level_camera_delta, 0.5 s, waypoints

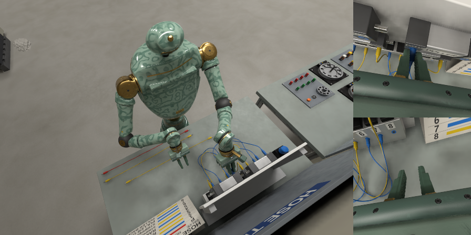R -18 964 238, 29 79 -54, -88 -1 -47, 26. L 218 849 178, 26 83 -50, -89 0 -46, 12. Base. Camera 1132, -6 86 50, 100 6 0

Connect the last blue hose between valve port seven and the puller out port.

R497500500500502500500 L498499505500500500514 B500500500
